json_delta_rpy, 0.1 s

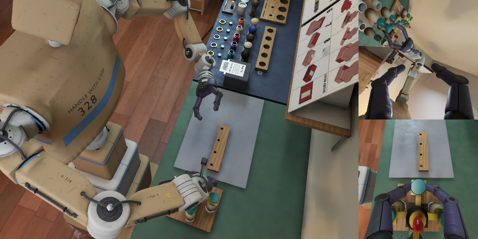R 474 -44 142, 2 59 -81, 100 -2 1, 27, tips 0 -22 145, 0 22 146. L 427 135 276, 31 -95 7, 63 26 74, 56, tips 0 37 146, 0 -36 147. Base. Camera 507 -470 1151, -16 52 -84, 95 33 2

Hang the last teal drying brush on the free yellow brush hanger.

{"right": {"position": {"x": -0.1, "y": -0.3, "z": -0.3}, "grip": 0.10}, "left": {"grip": 0.44}}
